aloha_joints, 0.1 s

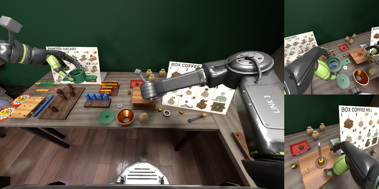R joints 102 17 -114 108 -128 86 -19, 528 -42 128, 39 29 -87, 60 -80 0, 72, tips 15 4 124, 24 90 125, 6 92 125, -10 40 66, -22 39 60. L joints 110 81 -85 111 104 -66 42, 450 291 322, -1 -49 -87, -100 2 0, 52, tips 16 -12 125, 24 -79 125, 7 -79 125, -10 -43 56, -22 -42 51. Torso joints 370. Base. Head 0 47. Camera 103 3 559, 69 0 -73, 0 -100 0
[1.915, 1.406, -1.479, 1.931, 1.810, -1.149, 0.724, 0.55, 0.016, -0.012, 0.125, 0.024, -0.079, 0.125, 0.007, -0.079, 0.125, -0.010, -0.043, 0.056, -0.022, -0.042, 0.051, 1.780, 0.299, -1.993, 1.885, -2.242, 1.498, -0.331, 0.75, 0.015, 0.004, 0.124, 0.024, 0.090, 0.125, 0.006, 0.092, 0.125, -0.010, 0.040, 0.066, -0.022, 0.039, 0.060, 0.370, 0.000, 0.000, 0.000, 0.004, 0.813]

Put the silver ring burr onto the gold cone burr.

[1.916, 1.406, -1.478, 1.930, 1.811, -1.151, 0.723, 0.39, 0.018, -0.042, 0.119, 0.022, -0.063, 0.122, 0.006, -0.066, 0.121, -0.010, -0.043, 0.056, -0.021, -0.042, 0.051, 1.812, 0.442, -2.038, 2.028, -2.334, 1.389, -0.417, 0.62, 0.015, 0.011, 0.125, 0.024, 0.084, 0.125, 0.006, 0.087, 0.125, -0.010, 0.040, 0.066, -0.021, 0.040, 0.059, 0.370, 0.000, 0.000, 0.000, 0.004, 0.813]
